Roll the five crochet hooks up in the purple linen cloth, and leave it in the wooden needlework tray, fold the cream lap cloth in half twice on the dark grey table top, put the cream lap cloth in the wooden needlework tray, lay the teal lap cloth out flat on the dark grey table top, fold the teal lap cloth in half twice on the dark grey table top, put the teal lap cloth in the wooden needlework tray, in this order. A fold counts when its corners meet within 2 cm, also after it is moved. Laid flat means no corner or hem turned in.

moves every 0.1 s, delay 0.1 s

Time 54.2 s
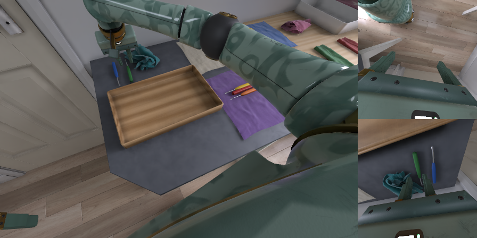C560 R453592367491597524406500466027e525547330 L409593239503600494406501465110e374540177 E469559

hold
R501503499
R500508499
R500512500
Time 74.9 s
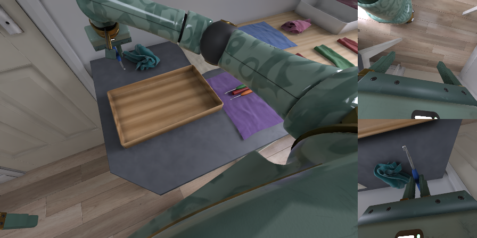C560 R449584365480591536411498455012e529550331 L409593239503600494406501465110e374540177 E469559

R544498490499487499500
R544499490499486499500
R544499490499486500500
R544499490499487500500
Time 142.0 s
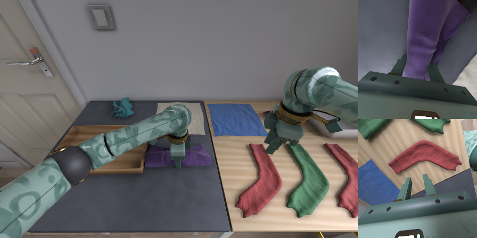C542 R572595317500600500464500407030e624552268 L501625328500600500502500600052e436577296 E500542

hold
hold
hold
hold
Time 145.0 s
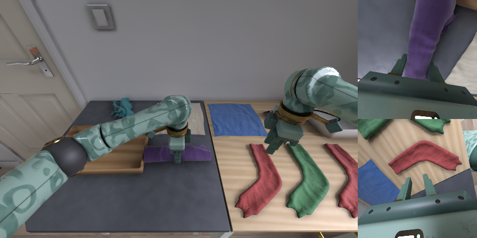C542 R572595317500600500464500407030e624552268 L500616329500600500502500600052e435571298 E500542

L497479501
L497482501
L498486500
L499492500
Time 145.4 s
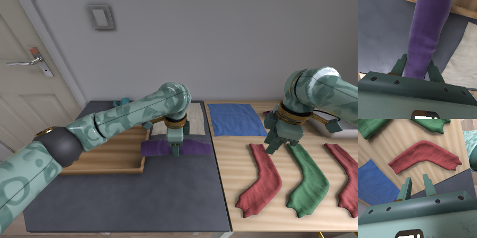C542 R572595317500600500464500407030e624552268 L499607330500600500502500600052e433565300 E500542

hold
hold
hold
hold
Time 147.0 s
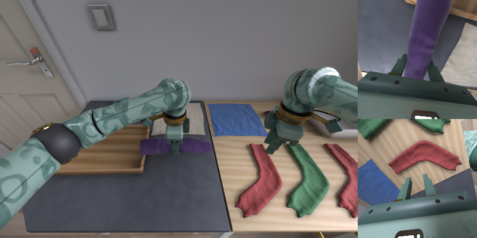C542 R572595317500600500464500407030e624552268 L499605330500600500502500600052e433564301 E500542

hold
hold
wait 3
L493499499
L485499499
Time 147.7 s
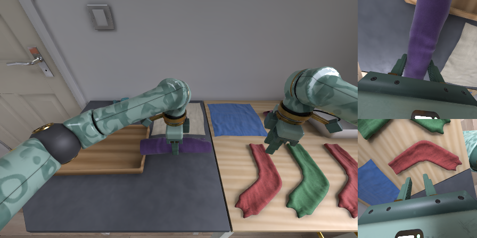C542 R572595317500600500464500407030e624552268 L499605330500600500502500600052e433564301 E500542

L477499499e481503496
L472498498e477503495
L470498498e474501494
L469499498e474500493
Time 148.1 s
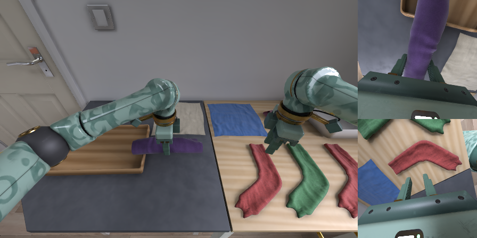C542 R572595317500600500464500407030e624552268 L490605330500600500502500600052e425565299 E500542

L469498499e474499492
L469498499e475499492
L469498498e476499491
L469499498499500501500e477499490
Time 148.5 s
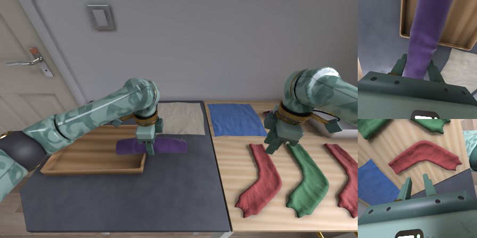C542 R572595317500600500464500407030e624552268 L477605330501600500502500600052e413565296 E500542

L469498499e477499489
L470498499
L469499498
L469499499
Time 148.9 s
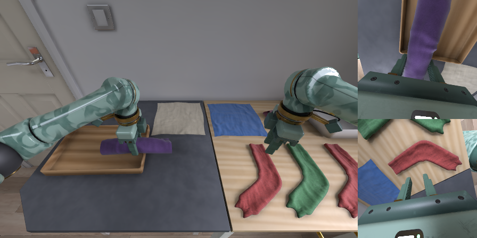C542 R572595317500600500464500407030e624552268 L463604330500600500502500600052e403565292 E500542

L469499499
L470499499
L470500499
L469500499
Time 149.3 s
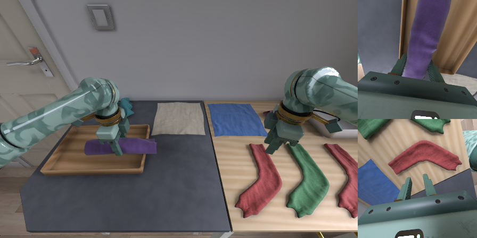C542 R572595317500600500464500407030e624552268 L450604330500600500502500600052e393564286 E500542

L469500500e484503484
L469500500
L470501500
L472502500
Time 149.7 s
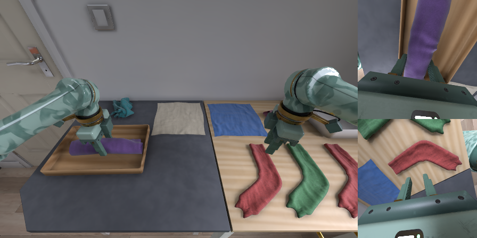C542 R572595317500600500464500407030e624552268 L436605330500600499502501600052e386565279 E500542

L478506500
L484509501
L490513502
L495515503501500500500
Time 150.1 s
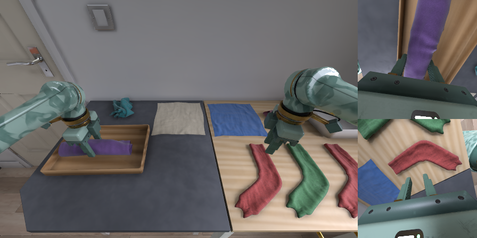C542 R572595317500600500464500407030e624552268 L426607330500600499502501600052e382565274 E500542

L498514505
L499512507
L500510509
L500508511
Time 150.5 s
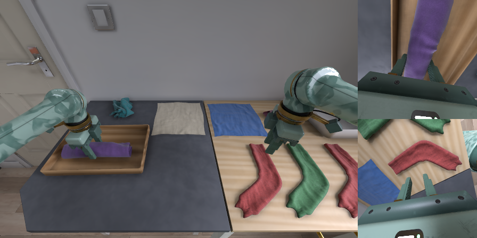C542 R572595317500600500464500407030e624552268 L425614333500600500502500600052e383569274 E500542

L500507513
L500506514
L500505514
L500503514
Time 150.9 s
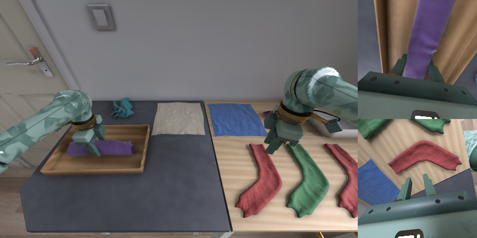C542 R572595317500600500464500407030e624552268 L425618339500600499502501600052e388572277 E500542

L500502515
L500502515
L500502515
L500501515
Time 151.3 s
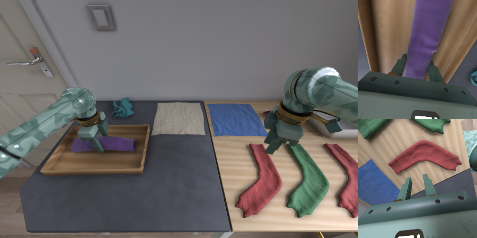C542 R572595317500600500464500407030e624552268 L425619345500600499502501600052e392572280 E500542

L500501515
L499501514
L500501511
L500500509
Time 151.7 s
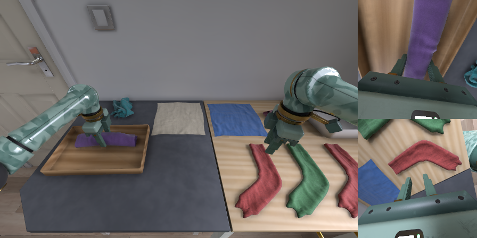C542 R572595317500600500464500407030e624552268 L425620351500600499502501600052e397572284 E500542

hold
L500499501
hold
hold
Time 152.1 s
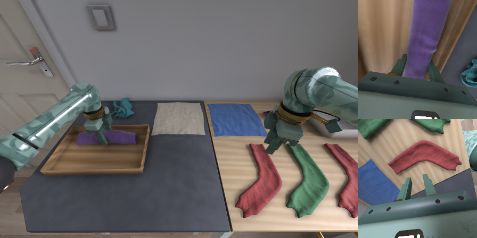C542 R572595317500600500464500407030e624552268 L425620353500600499502501600052e399572286 E500542

hold
L500500499
L500501500
L500501501
L500502501
L500503501501500500500
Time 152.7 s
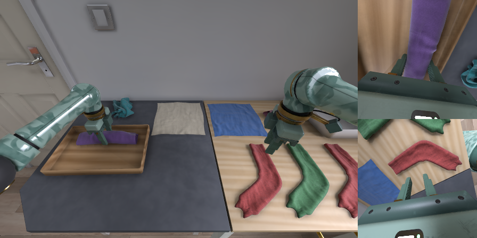C542 R572595317500600500464500407030e624552268 L425621354500600499502501600052e399572286 E500542

L500503500
L500503501
L500503501
L500503501
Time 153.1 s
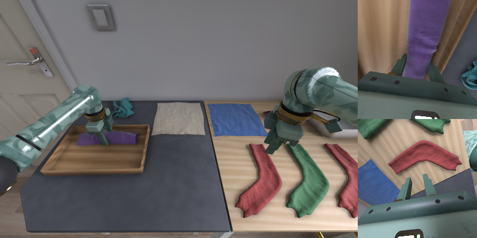C542 R572595317500600500464500407030e624552268 L425623354500600500502500600052e400573286 E500542

L500503501
L500503501
L500499499
hold
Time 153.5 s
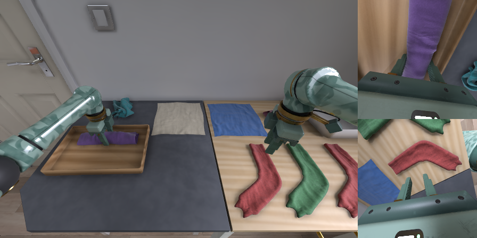C542 R572595317500600500464500407030e623552268 L425624355500600500502500600052e400573287 E500542

hold
hold
hold
hold
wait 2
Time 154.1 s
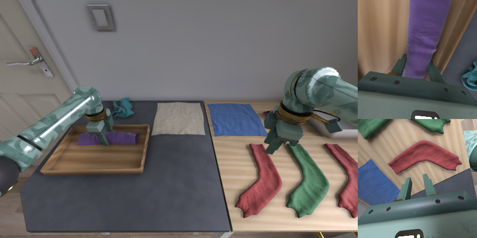C542 R572595317500600500464500407030e624552268 L425624355500600500502500600052e400573286 E500542

hold
hold
hold
L500499499500500500512
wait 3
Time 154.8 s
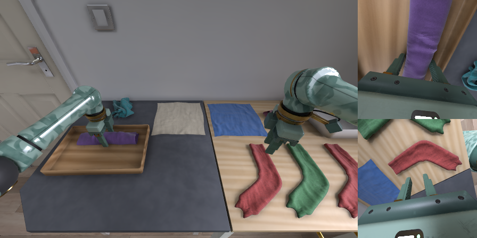C542 R572595317500600500464500407030e624552268 L425623355500600500502500600064e400573286 E500542

hold
hold
hold
L501493500
L501486499
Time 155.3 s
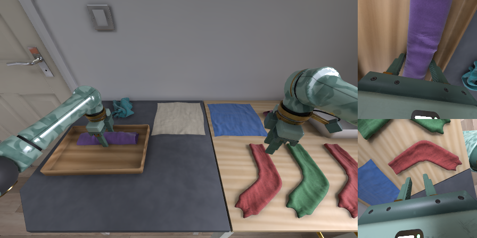C542 R572595317500600500464500407030e624552268 L425623354500600500502500600064e400573286 E500542

L500480499
L500477499
L501475499
L501476499
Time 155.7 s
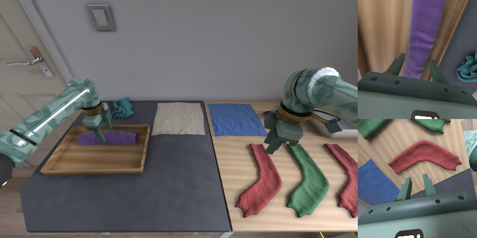C542 R572595317500600500464500407030e624552268 L425614354500600500502500600064e399570287 E500542

L501479499
L500484499
L500491500
hold
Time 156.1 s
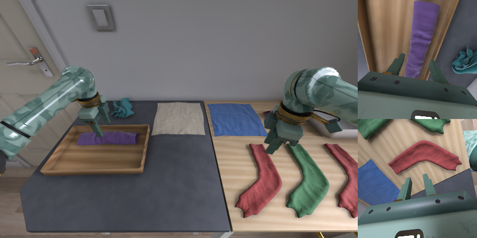C542 R572595317500600500464500407030e624552268 L426607354500600500502500600064e397565288 E500542

hold
L500499499500499500500
hold
hold
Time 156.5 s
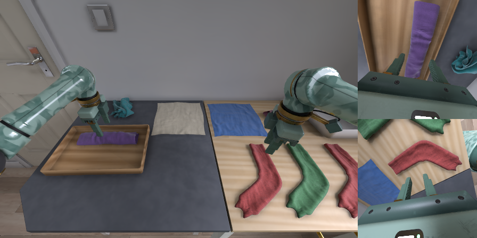C542 R572595317500600500464500407030e624552268 L426606354500600500501500600064e397565288 E500542

R493501505500499500500 L508500501500500500497
R486504512500497500500 L516500503500500500493
R480506519500495500500 L524499504
R476508523500494500500 L529499505500501499495
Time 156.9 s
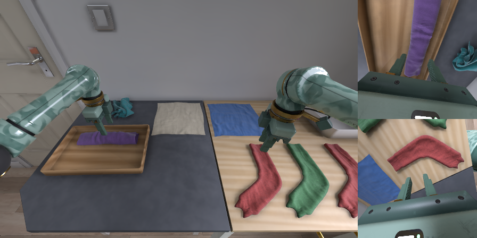C542 R567597322500600499468499405030e619554273 L432606355500600500501500600057e401565290 E500542

R473508525500494500500 L532500505
R471508525501494500500 L533500505500500500495
R471508525501494500500 L533499505
R472508525501494500500 L533499505500500500495
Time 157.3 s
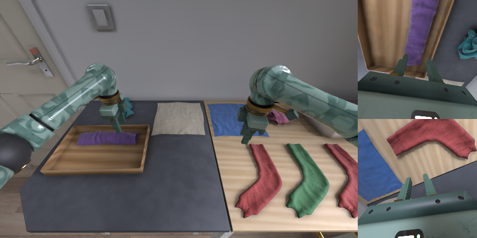C542 R557600332500600499476499403030e610556282 L444606357500600500502500600047e407564294 E500542

R472508526501494500500 L533499506
R472508526501494500503 L533499506500500500495
R471508525500493500500 L533499505
R471508525501493500500 L533500505500500499496
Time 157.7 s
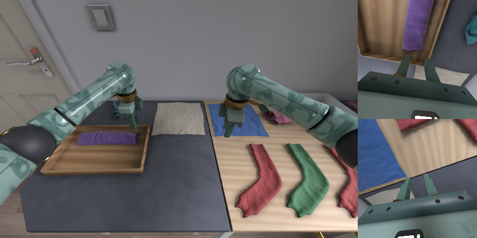C542 R544604345500600499486499401033e592560293 L460606360500600499502501600037e421563299 E500542

R472509524501494500500 L530502505
R474510523501495500500 L526504505501500500500
R478510521501496500500 L521508505
R482511518501496500500 L517511504
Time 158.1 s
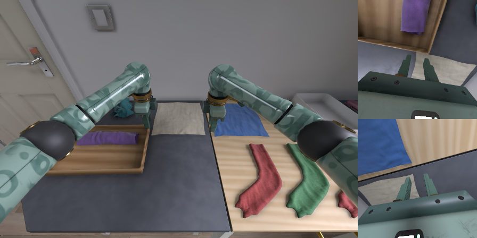C542 R534608354500600499493499400033e579561297 L471608361500600500502500600033e430562301 E500542

R486513515501497500500 L513514503
R488514512501498500500 L510515503
R491515509 L506515502
R494515506501499500500 L504514501
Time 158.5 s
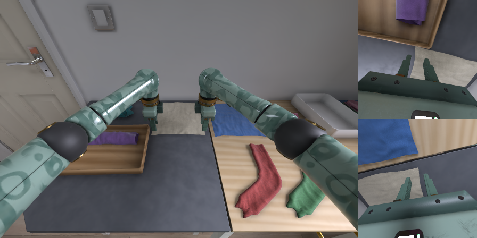C542 R528614360500600499497499400033e567561299 L476614363500600500502500600033e437563301 E500542

R498513502 L502512500
R499510500 L501509500
R500506500
L500501499
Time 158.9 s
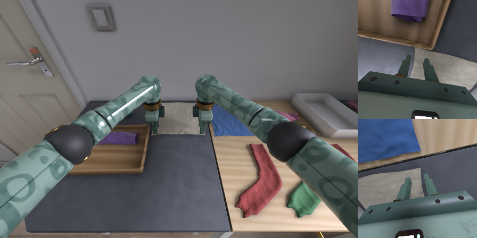C542 R527619362500600500498500400033e563563299 L477619363500600500502500600033e439565301 E500542

hold
hold
R501501500 L500500500
R500503500 L499502501
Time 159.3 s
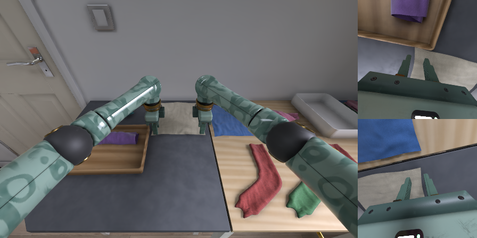C542 R527619362500600500498500400033e563563299 L477619363500600500502500600033e439565301 E500542

R499506500499500500500 L499505501
R500507500 L499506501
R499506501 L499506502
R500506501 L498506502
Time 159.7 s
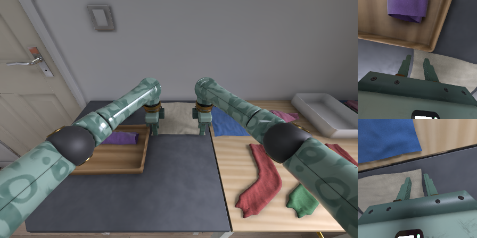C542 R527622362500600499498499400033e561564299 L477622364500600500502500600033e440566300 E500542

R500505500 L499505501
R500504500 L500503500
R499502500500500501500 L500501500
hold
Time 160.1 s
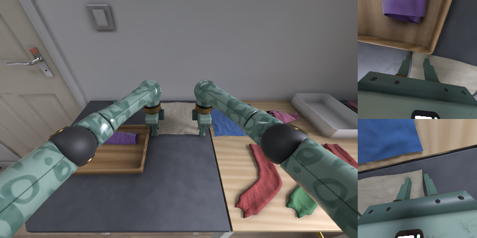C542 R527625362500600499498499400033e560564299 L476624364500600500502500600033e441566300 E500542

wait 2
R501500499 L500500500
R501502499 L500502500
R500503500 L500503499
R499503500 L500503499
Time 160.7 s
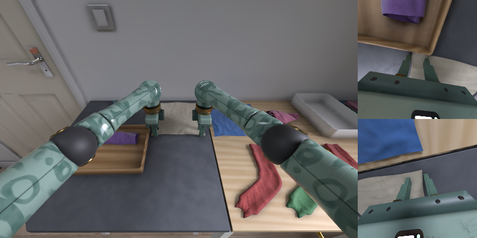C542 R527625362499600499498499400033e560565298 L476625365500600500502500600033e442566300 E500542

R500504499 L500504499
R500504499
hold
hold
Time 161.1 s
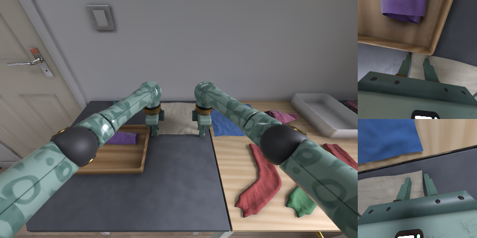C542 R527626363500600500498500400033e559565299 L476625365500600500502500600033e442566301 E500542

hold
R500505499
R500504499499500500496 L500504499499500500496
hold
R500504498499500500495 L500504499500500500495
L499504498
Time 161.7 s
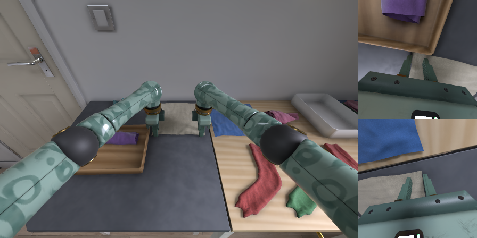C542 R527626363500600500498500400025e560565299 L476625365500600500502500600025e442566301 E500542

L499504498
R500505498
R500504497499500500496 L500504499499500500496
L500504498
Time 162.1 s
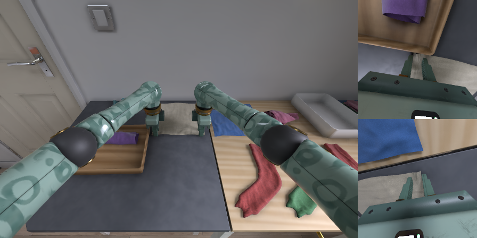C542 R527626363500600500498500400021e560565299 L476625364500600500502500600021e442567301 E500542

R500505498499500500495 L500504498500500500496
hold
R500504497499500500496 L499504498499500499496
hold
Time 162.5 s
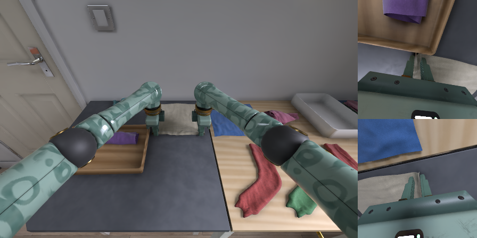C542 R527626362500600500498500400013e560566299 L476625364500600500503500600013e441567301 E500542

R501505497 L499505498
hold
R501505498499500500497 L499504498499500500496
R501505498499500500497 L499504498
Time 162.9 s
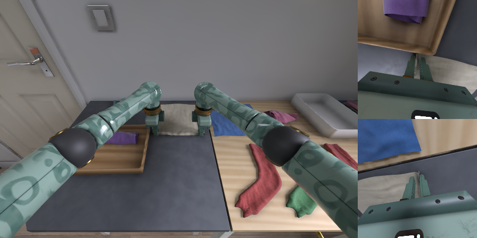C542 R527626362500600500498500400010e561566299 L476625364500600500503500600009e441567300 E500542

R501505497499500500497 L499505497499500500497
hold
R500504497 L500505497
hold
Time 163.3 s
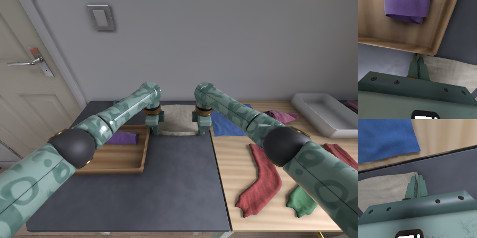C542 R527626361500600500498500400005e562566298 L476625363500600500503500600004e440567300 E500542

R500505498 L499504497
hold
L499505499
hold
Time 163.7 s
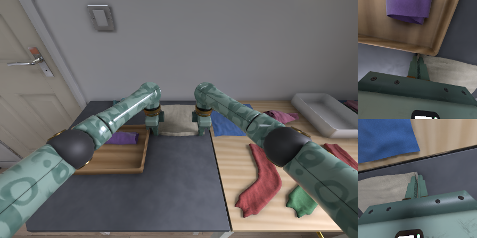C542 R527626361500600500498500400005e562566298 L476625363500600500503500600003e439568300 E500542

R500504498
hold
hold
R501505499 L499504499
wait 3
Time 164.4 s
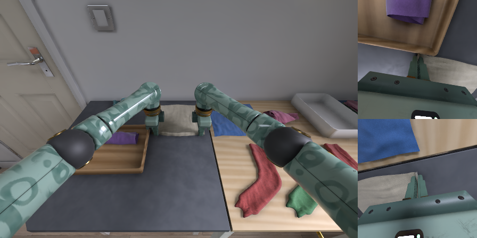C542 R527626361500600500498500400005e562567298 L476625363500600500503500600003e440568300 E500542

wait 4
R501503499 L499503499
R501502499
L500502499
R500502499499500500495
hold
hold
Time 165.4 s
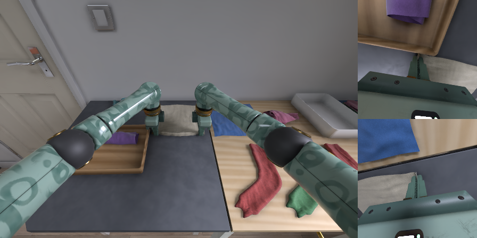C542 R527626361500600500498500400002e562566298 L476625363500600500503500600003e440568300 E500542

hold
L500500500
hold
L500500500500500500495
hold
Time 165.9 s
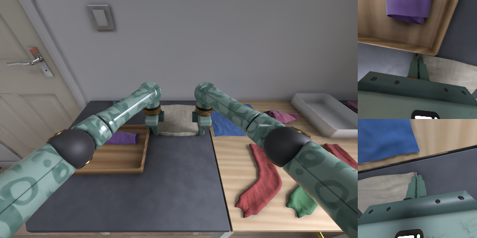C542 R527626361500600499498499400002e562566298 L476625363500600499503501600002e440568300 E500542

L500500499500500500507
hold
L500500500500500500497
hold
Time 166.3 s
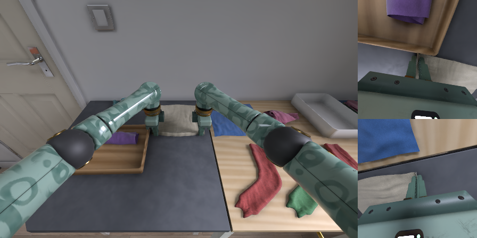C542 R527626361500600499498499400002e562566298 L476625363500600499503501600008e439568300 E500542

L500500500500500500505
hold
L500500500500500500497
hold
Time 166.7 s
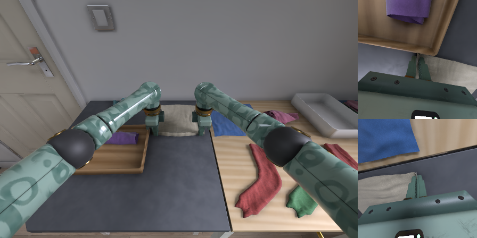C542 R527626361500600499498499400002e562566298 L476625363500600499503501600009e440568300 E500542

hold
L500500499500500500507
hold
hold
